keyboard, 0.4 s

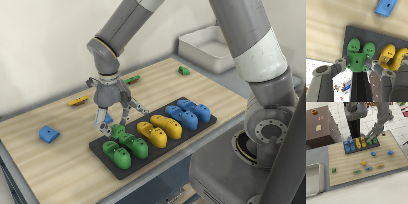R -101 648 745, 7 100 -5, 63 0 78, 39, tips 0 -32 175, 30 127 155, 0 31 177, -30 118 163. Base. Camera 781, 2 59 81, 100 -3 0

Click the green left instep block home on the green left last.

> a2 f42 s21 e8 x15
